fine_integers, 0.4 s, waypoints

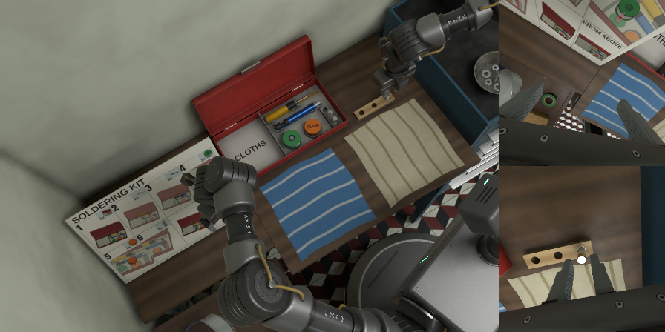R 491 -309 68, -1 0 -100, -31 -95 0, 26. L 567 280 225, 0 0 -100, 0 -100 0, 110. Base. Camera 205 370 1428, 31 -16 -94, -74 -66 -13
49050,-30892,6818,-31006,5003,84,2571,56747,28040,22454,31412,0,-4,11000,0,0,0

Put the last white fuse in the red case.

49121,-30956,4653,-31010,4999,79,2571,56777,28042,22435,31415,-1,16,11000,-3,0,4
